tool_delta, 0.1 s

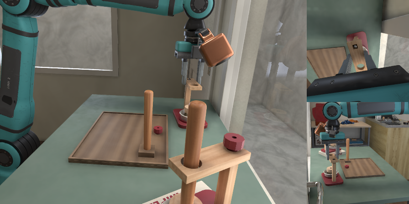R 128 167 678, 0 100 0, 100 0 8, 36. Camera 299, 1 34 94, 100 -4 0

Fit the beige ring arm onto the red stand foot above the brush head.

R500500506500500500490
